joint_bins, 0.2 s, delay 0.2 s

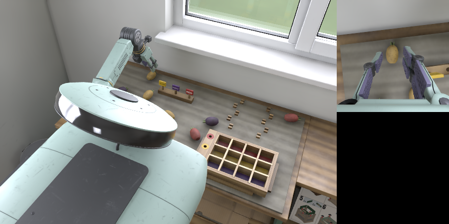R joints -66 95 70 63 90 83 9, 856 345 106, 46 -6 -88, -12 -99 1, 44. Torso joints 562. Base. Camera -219 -288 1014, 64 31 -70, 44 -90 0

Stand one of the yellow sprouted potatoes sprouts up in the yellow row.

128 127 128 128 128 127 128 94 128 128 128 128
